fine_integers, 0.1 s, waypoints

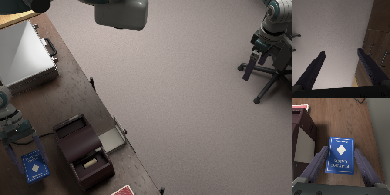R 247 -431 937, 64 -5 -77, -14 -99 -5, 65. L 393 298 1066, 3 -2 -100, 21 -98 3, 80. Camera 692 -319 1797, -45 30 -84, 55 84 1
24658,-43060,93744,29423,-2365,10648,6539,39283,29773,106553,30982,3308,479,8000

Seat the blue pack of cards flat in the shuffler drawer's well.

26045,-42621,96278,28933,-5091,10051,6067,39293,29784,106462,30991,3309,482,8000
